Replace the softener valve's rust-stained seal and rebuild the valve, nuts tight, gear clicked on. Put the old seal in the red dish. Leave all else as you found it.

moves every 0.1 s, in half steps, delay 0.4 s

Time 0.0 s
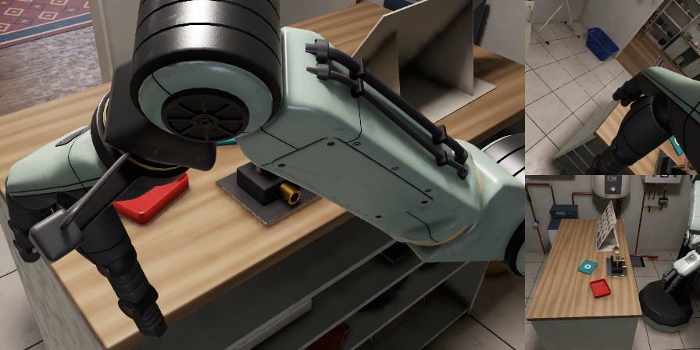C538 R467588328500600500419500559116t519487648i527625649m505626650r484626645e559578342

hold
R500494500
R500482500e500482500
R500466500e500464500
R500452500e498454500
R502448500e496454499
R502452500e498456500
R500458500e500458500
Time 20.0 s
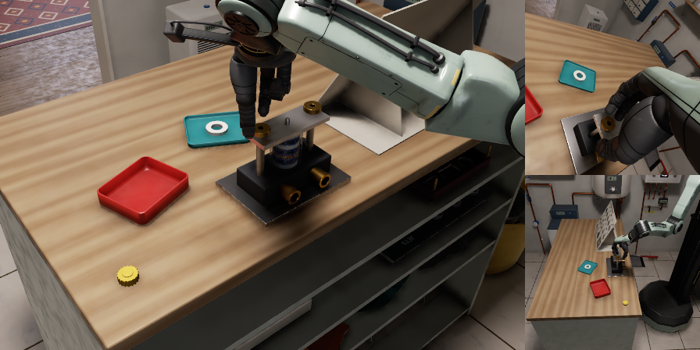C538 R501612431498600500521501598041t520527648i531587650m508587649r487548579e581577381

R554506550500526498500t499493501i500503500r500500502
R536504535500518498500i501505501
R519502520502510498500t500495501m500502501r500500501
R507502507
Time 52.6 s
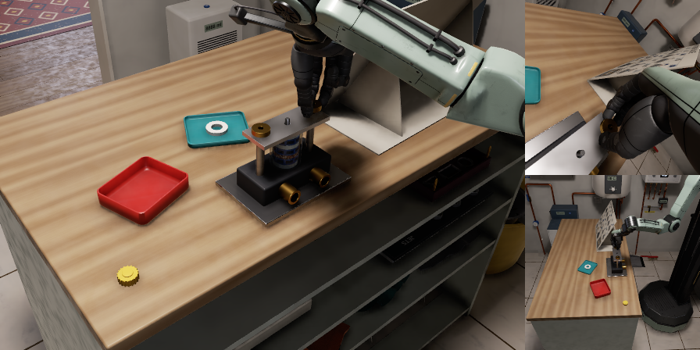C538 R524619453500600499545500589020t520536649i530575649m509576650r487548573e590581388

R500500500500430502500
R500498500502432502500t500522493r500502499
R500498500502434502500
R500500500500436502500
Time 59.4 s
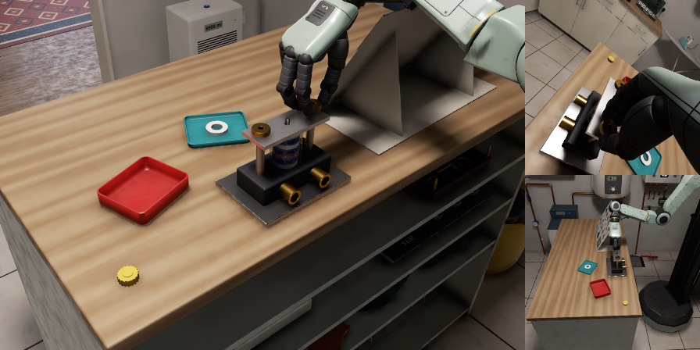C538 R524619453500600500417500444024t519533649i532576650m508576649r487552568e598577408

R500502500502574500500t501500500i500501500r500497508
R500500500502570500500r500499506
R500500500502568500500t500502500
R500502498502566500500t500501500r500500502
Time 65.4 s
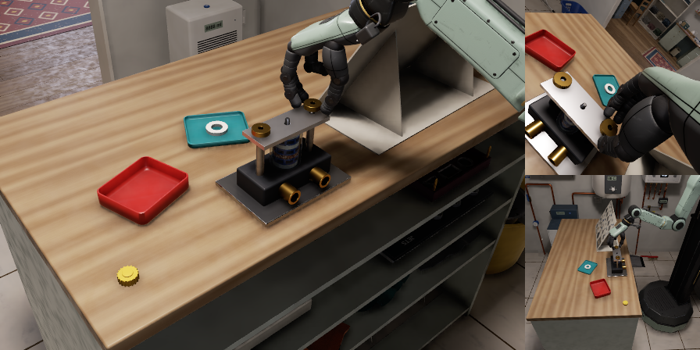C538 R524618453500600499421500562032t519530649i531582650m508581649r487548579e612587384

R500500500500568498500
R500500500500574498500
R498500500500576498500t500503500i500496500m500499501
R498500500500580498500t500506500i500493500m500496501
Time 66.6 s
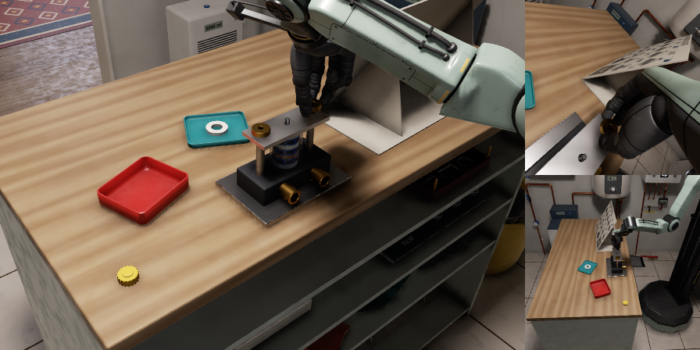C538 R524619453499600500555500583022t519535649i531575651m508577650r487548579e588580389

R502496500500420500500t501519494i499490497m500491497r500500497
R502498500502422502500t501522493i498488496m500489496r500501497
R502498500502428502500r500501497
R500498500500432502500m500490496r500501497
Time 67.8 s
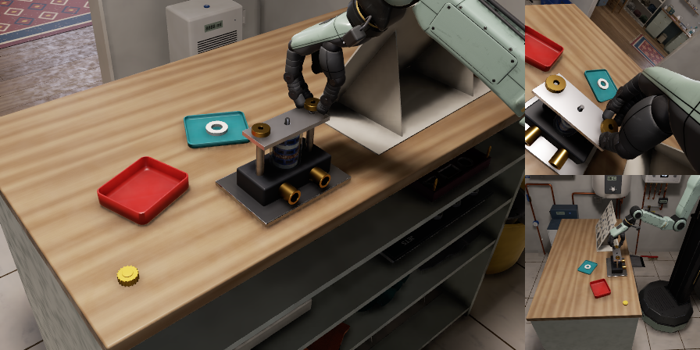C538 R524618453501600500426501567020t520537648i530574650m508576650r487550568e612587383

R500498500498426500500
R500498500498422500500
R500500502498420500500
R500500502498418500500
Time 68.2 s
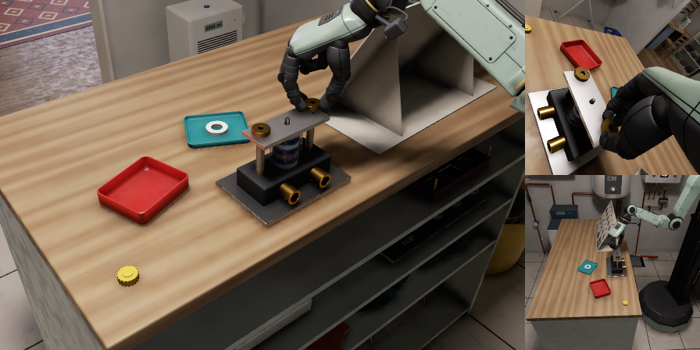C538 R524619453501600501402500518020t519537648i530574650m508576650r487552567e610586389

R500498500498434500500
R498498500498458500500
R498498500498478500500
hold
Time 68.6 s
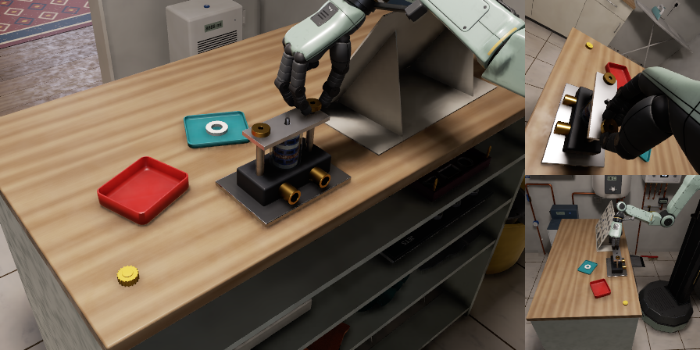C538 R525619453500600501409501459020t519536648i530574650m508576650r487552567e603581401

R498496500
R498494500t502520494i499490497m500491496
R498494500t501516495i499492497m500492497
Rt501515496i499492498m500492497
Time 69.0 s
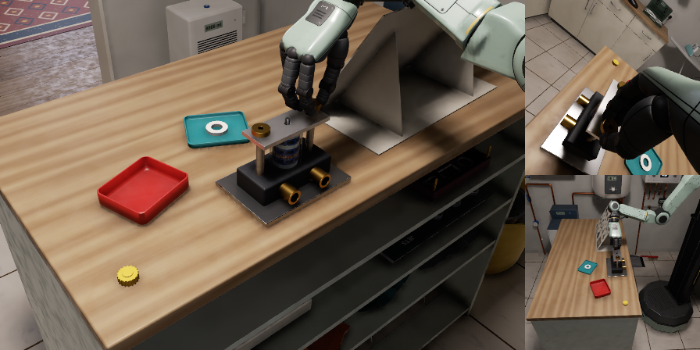C538 R525619453499600501424500435020t519536648i530574650m508576650r487552567e597576409

hold
hold
R500484498
R495470495500504500500
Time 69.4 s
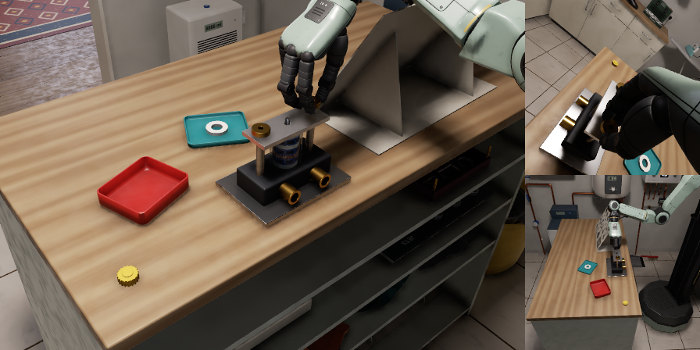C538 R524618453500600500424500435020t519536648i531574650m508576650r487552567e596576410

R477472480500516500500
R458482462500528500500
R448492450500534500500t502517495
R443496447500536500500t503519494i498491497m499491496
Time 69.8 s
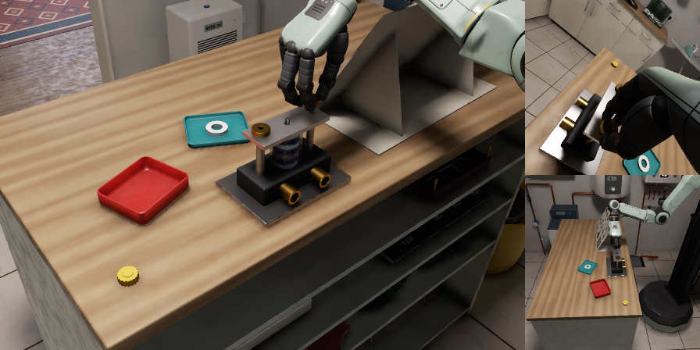C538 R524615453500600500423500436020t519536649i531573650m508576650r487552567e596576410

R442500449500538500500t503521493i498490496m499490496
R442500449500538500500t503522493i498489496m500489496
R442500449500538502500
R442500449502538502500m500489496
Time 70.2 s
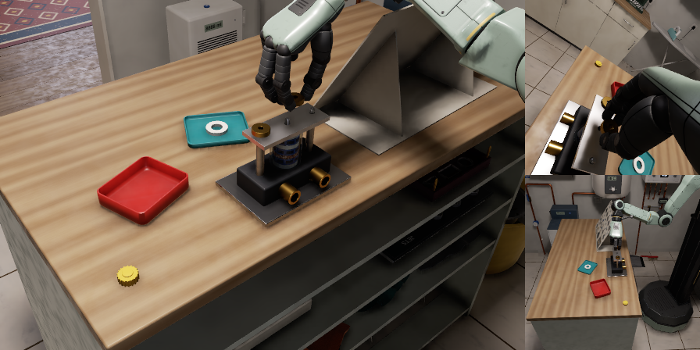C538 R515612444500600500412500453020t519536648i531573650m508576650r487552567e596578404

R444502449502538502500
R444504449500538502500
R451516455500536502500
R460528464502536500500
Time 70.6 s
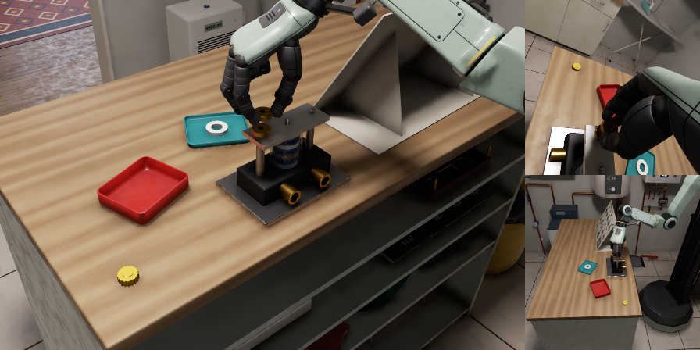C538 R502612433501600500402501481020t519537648i531573650m509576650r487552567e596581396

R470542472502538500500
R477554480502538502500
R484566485502538502500
R490574490500538500500
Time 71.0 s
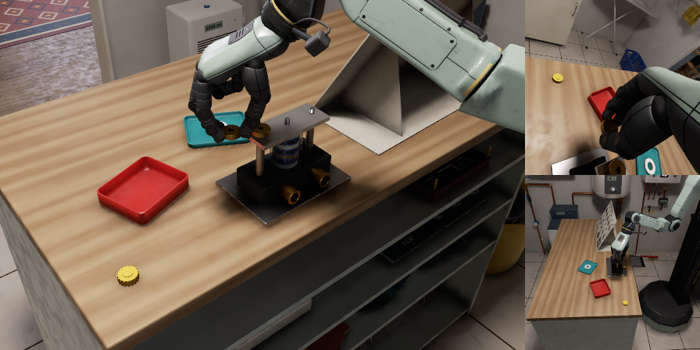C538 R491615422501600500400501509019t519537648i531573650m508576650r487552567e594582388

R491578492500538500500
R491578494502538502500
R493578493502534500500
R495576495502526500500
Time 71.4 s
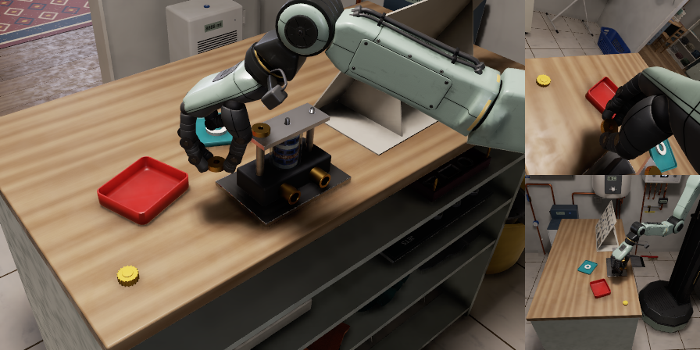C538 R486625419500600500406500534019t519537648i531573650m508576650r487552567e595583383

R496560497502514500500
R500542500
R502522500
Rt503516495i498492497m499491496
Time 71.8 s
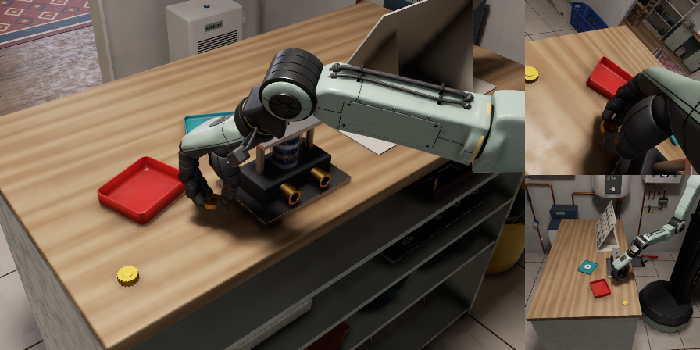C538 R484644416501600499420501560019t519537648i531573650m508576650r487552567e594583380

R502500500t501506499i499497499m500497499
Rt500499500i500501500m500501500
hold
Ri500501500m500501500
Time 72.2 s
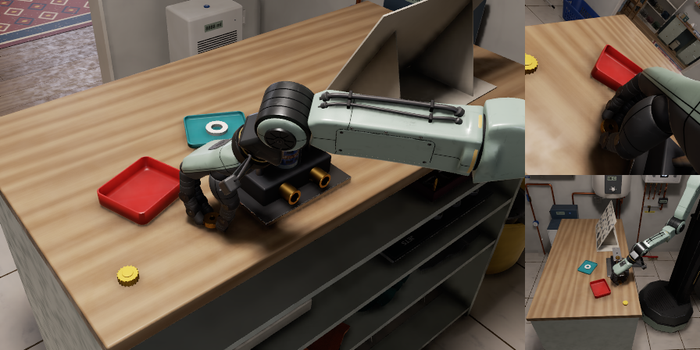C538 R484652416501600500423500563020t519537648i531573650m508576650r487552567e592583380

Rt500500499m500501500
Rt500498500i500503500m500503500
R500500500500502500500t500494500i500508500m500506500r500498503
Ri500507500m500504500r500497507
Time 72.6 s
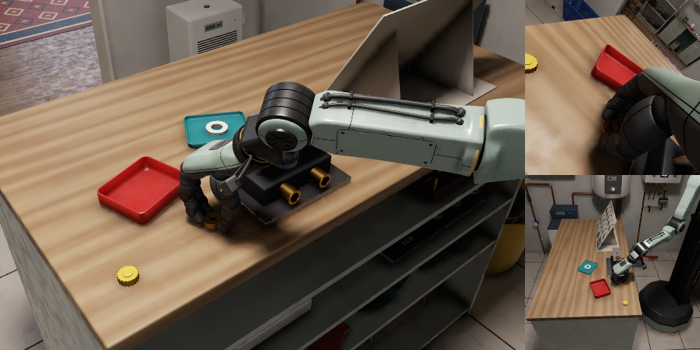C538 R484652416500600500423500563024t519534649i531575650m508578650r487552567e593583380

Rt500497500i500504500r500497508
Rr500498507
Rm500499500r500499505
Rr500500504
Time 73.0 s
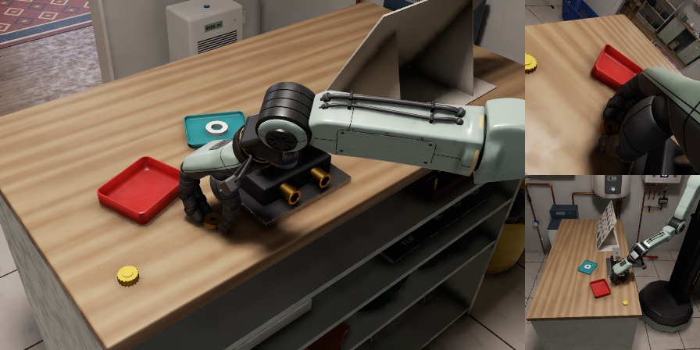C538 R484652416500600500423500564032t519531648i531581650m508583650r487551569e593583380

hold
hold
R500484500t501500500m500501500
R500466500t501499500i499501500m500502500
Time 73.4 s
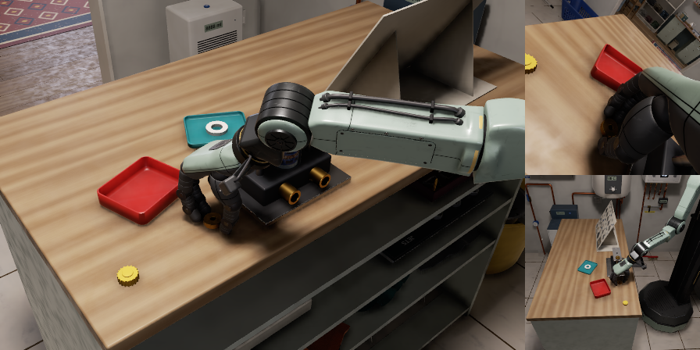C538 R484652416500600500423500564035t519529648i531583650m508583650r487548578e592583380

R504450503500510500500
R507442505500522500500i500501500
R508446510500530500500
R510454510500536500500
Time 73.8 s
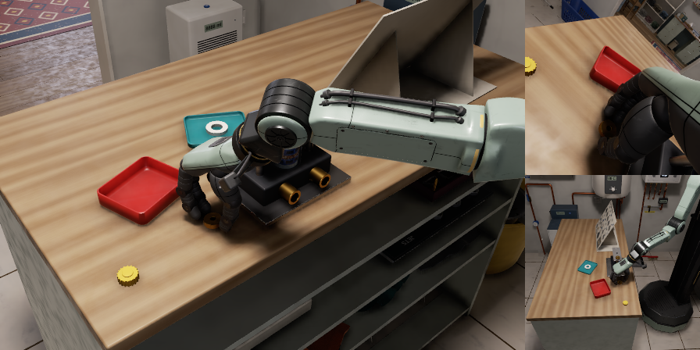C538 R484649417500600500423500564035t519529648i531583650m508583650r487548580e593583380

R510456510500538498500
R510456512500536498500
R510456512500536498500
R510456510500538498500
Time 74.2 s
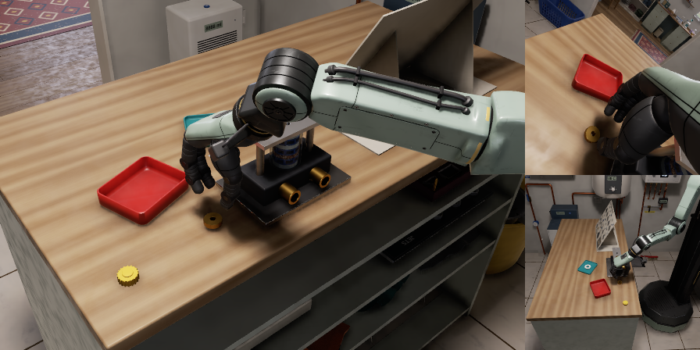C538 R485638418499600500436500576037t520528648i531584650m508584650r487548580e593583379

R510456510500538500500
R510456512500536500500
R510456512498536498500
R510456512498538498500
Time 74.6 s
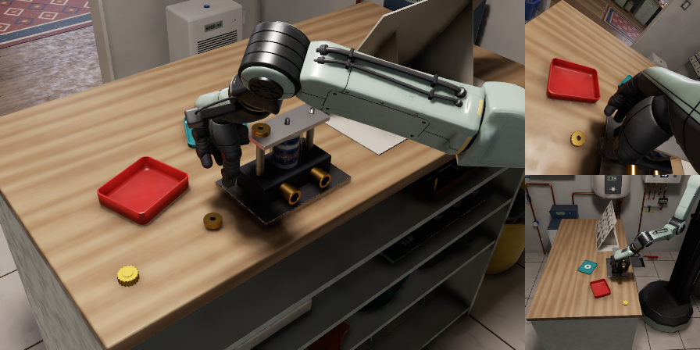C538 R488628420500600500459500591037t520528648i531584650m508584650r487548580e589581378

R510456512500538498500
R512458512500538498500
R517470517500536498500
R524484525500536498500
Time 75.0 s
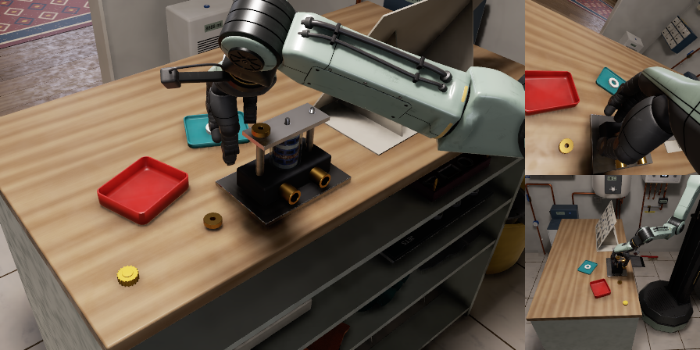C538 R490618423499600500486500599037t520528648i531584650m508584650r487548580e583579379

R529500530500538498500
R531510532500538498500
R529514530500534498500
R526512525500530500500
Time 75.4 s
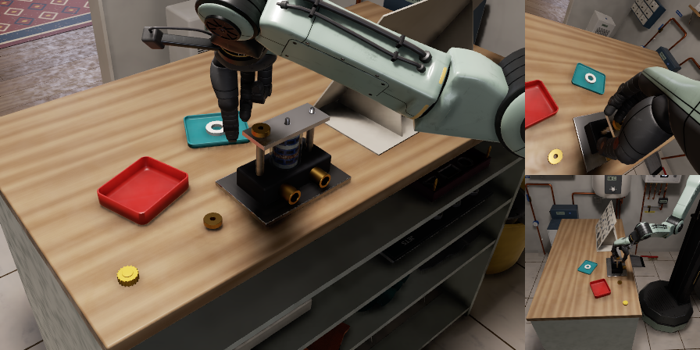C538 R493611425499600500511500599037t520528648i531584650m508584650r487548580e577575380

R519508518500524500500
R514506513500516498500
hold
hold
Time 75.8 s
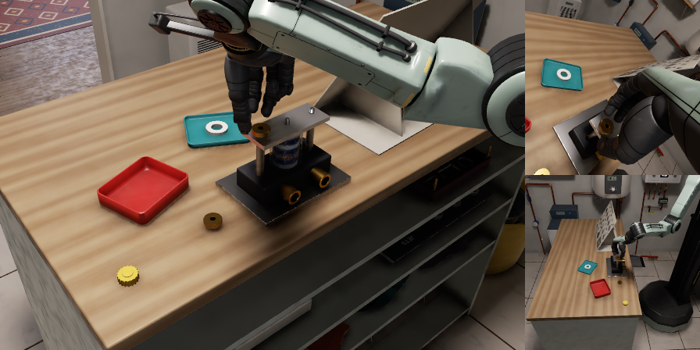C538 R500613433500600500541500591037t520528648i531584650m508584650r487548580e574573383

R500500500500500500500
hold
R500502500
R502512502
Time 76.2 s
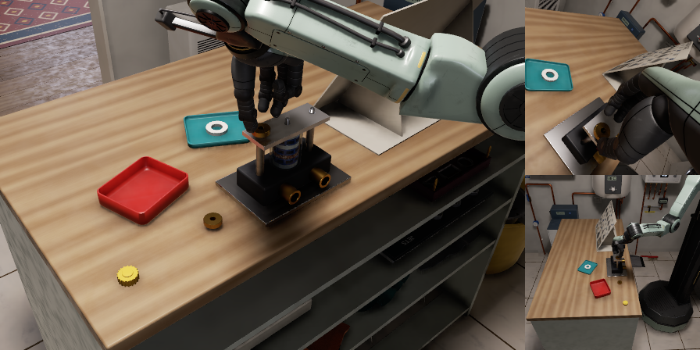C538 R502614435500600500549500587037t520528648i531584650m508584650r487548580e573573385

R504522503
R502526502498500502500
R500524500
R502516500500500500500
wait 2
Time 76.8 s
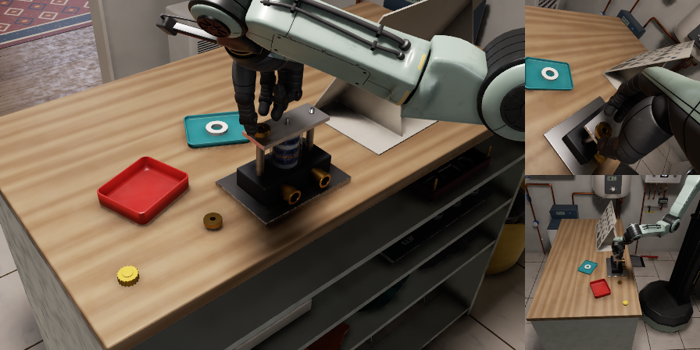C538 R503617435500600500549500587037t520528648i531584650m508584650r487548580e574573385

Rt500501500i500498500m500498500
Rt500505500i500495500m500494500
Rt500508500i500491500m500491500
Rt500510500m500494500
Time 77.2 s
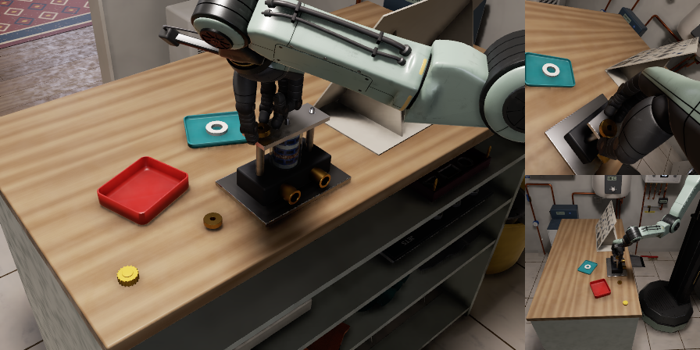C538 R503620435500600499549501587037t520528648i531584650m508584650r487548580e574573385

Rt500499500i500494500m500494500
R500500500t500502499i499498499m500498499
Rt501511497i499494498m500495498r500500497
Rt502521494i498491497m500492496r500500496
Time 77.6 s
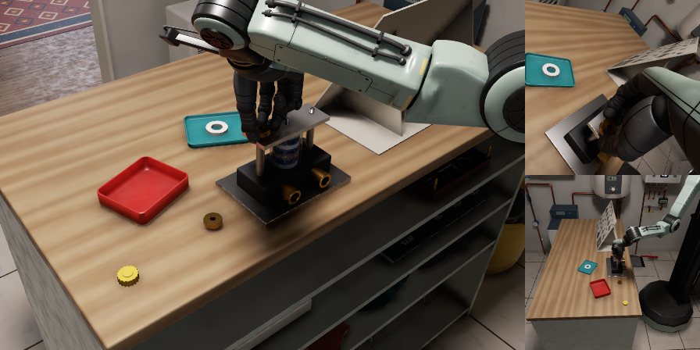C538 R503620435500600499549501587026t520533649i531577650m508577650r487548580e574573385

Rt502519495
Rt502519495i499491498m499492497r500500497
Ri499490497r500500497
Rt502519494r500500497
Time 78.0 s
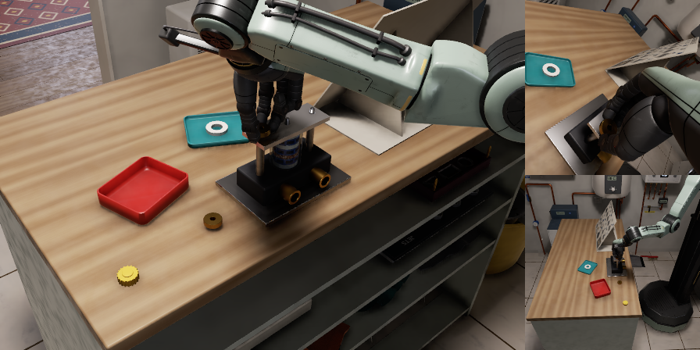C538 R503620435500600499549501587021t520534648i531575650m508574649r487548578e574573385

Rt502520494r500501497
R500500500500498500500t502524492i498488496m500491496r500501497
R500498500500486500500t502527490i497487495m500489495r500501497
R500498502500470500500t503528490i497486495m500488495r500501497
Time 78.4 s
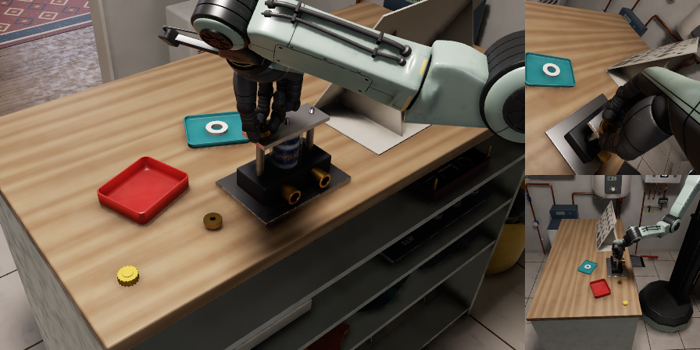C538 R503620435500600500549501587020t520535648i531574650m507573649r487549574e574573385

R500498502500448500500t503529490i497485495m500487495
R502498502500428502500r500501498
R500498500500420502500r500502499
R500500500500422502500
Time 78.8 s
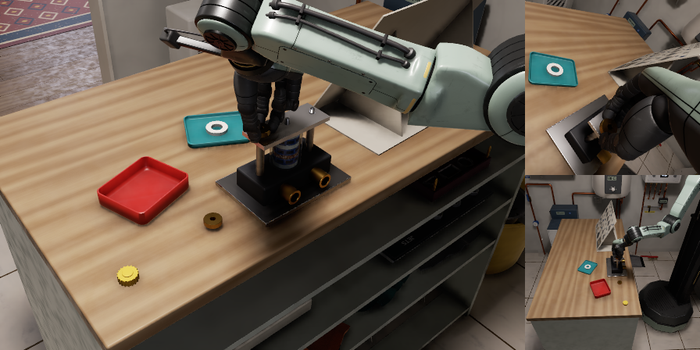C538 R503620435500600499543501590019t520536648i531574650m508573649r487550570e575574384

R500500500500424502500
R500500500502428502500
R500500500502430502500
R500500500500432500500
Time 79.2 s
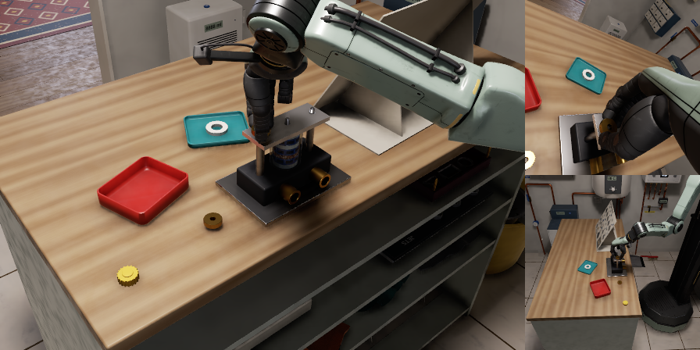C538 R503620435501600499490501600019t520536648i531574650m508573650r487552568e588581382

R500500500498434500500
R500500500498436502500
R500500500500436502500
R500500500500436500500
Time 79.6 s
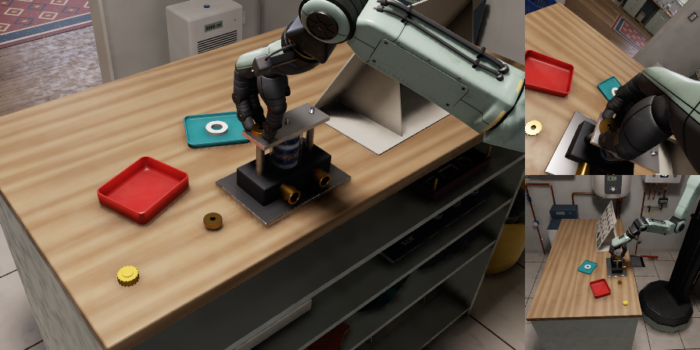C538 R503620435501600500440500580019t521536648i531574650m508573650r487552568e600585382

R500500500500436500500t501529489
R500500500498436500500
R500500500498432500500
R500500500500430500500
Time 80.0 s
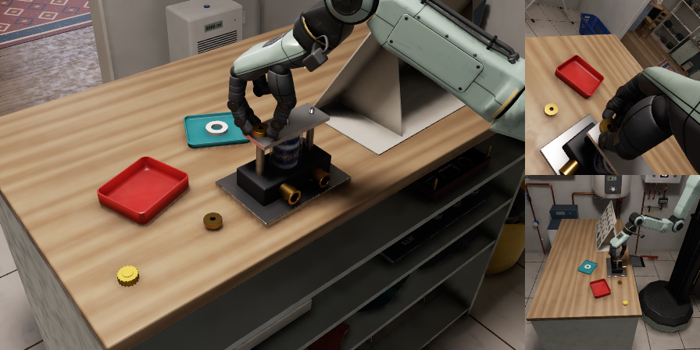C538 R503620435500600500409500541019t521536648i531574650m508573650r487552568e603585384

R500500498500428500500
R500500498498422500500
R500500500498418498500
R500500500500416498500
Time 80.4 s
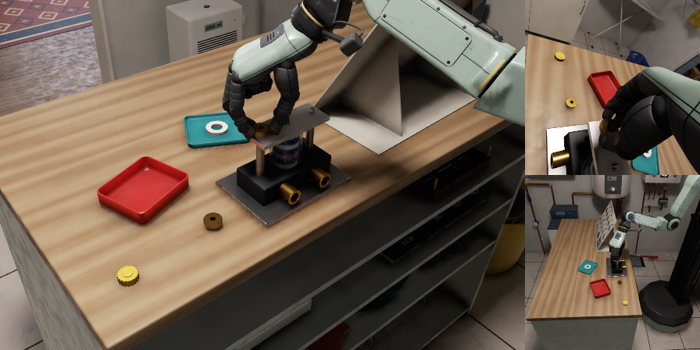C538 R503620435500600500400500492019t520536648i531574650m508573650r487552568e600583391

R502500500500420500500t501520494i498489497m499491496
R502500500498440500500t500506499i499497499m500497499
R502500500500466498500t500499500i500501500m501500500
R500500500500496498500m501501500
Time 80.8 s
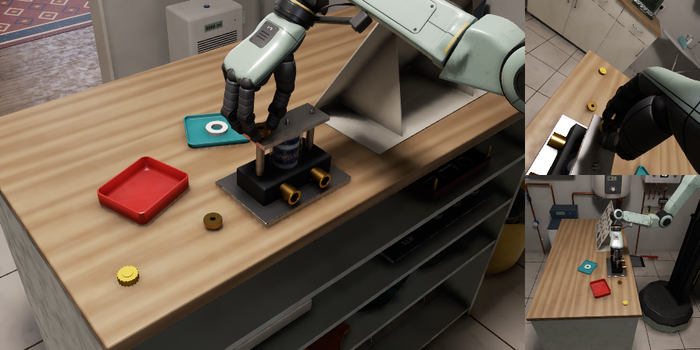C538 R503620435500600501422501437019t520536648i531574650m508573650r487552568e590577402

R502500498500526498500t500500499
R502500500500558500500t500500499i500501500m500501500
R502500500500578500500t500498500i500503500m500503500
R502500500500584500500t500496500i499505499m500507499r500498504
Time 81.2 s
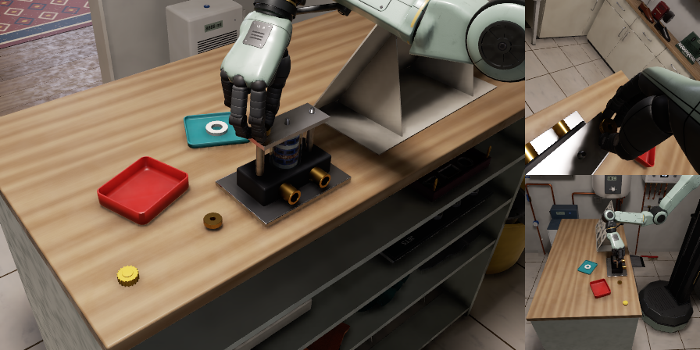C538 R503620435500600501451500413022t520535649i531576650m508574650r487552568e580569410

R500500500502584500500t500496501r500499506
R498500500502580502500t500498501i500502500r500499506
R498500500502576502500t500501500m500500501r500499506
R500498500502574500500r500498505
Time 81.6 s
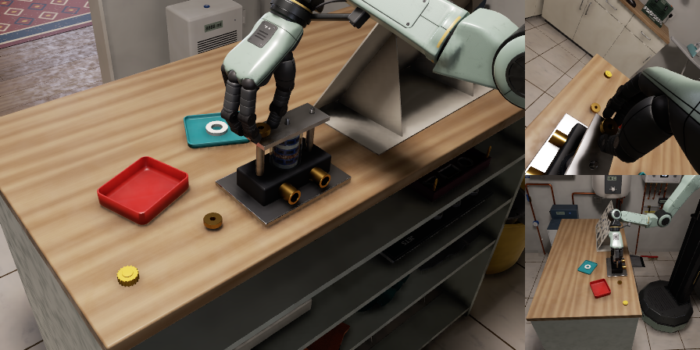C538 R503620435501600500418501443027t519533648i531578650m508578650r487552568e588575404

R500498500502570500500m500499500r500498504
R500500500502566502500r500499503
R500500500502566502500
R500498500502566500500
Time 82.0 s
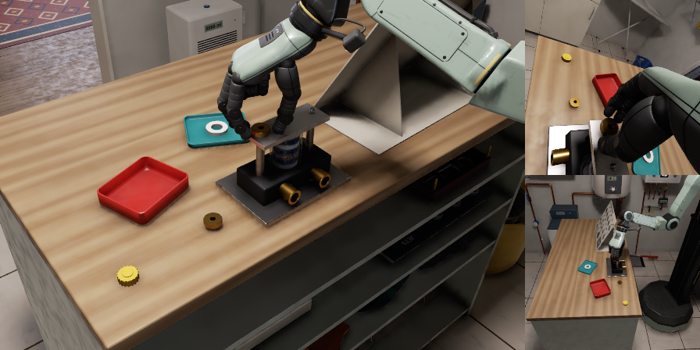C538 R503620435501600499400501498033t519531649i531581650m508582650r487550576e598582393

R498498500502564500500
R498498500502564500500
R498500500502566500500
R498498500502568498500
